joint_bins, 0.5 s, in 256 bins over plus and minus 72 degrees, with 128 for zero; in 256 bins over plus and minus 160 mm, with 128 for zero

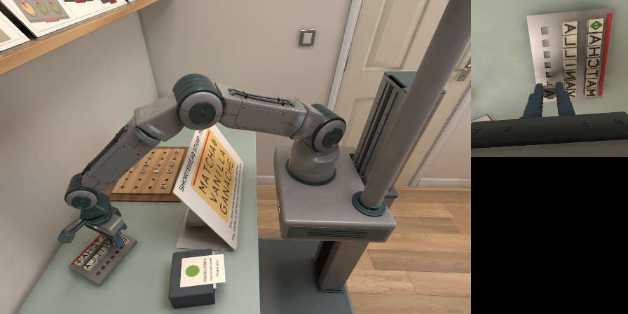R joints -25 61 -6 68 6 52 129, 663 239 59, 0 0 -100, 93 -36 0, 19. Torso joints 614. Base. Camera 265 620 710, 6 -77 -64, -100 -5 -3

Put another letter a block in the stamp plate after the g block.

128 132 128 127 128 125 128 21 128 128 128 128
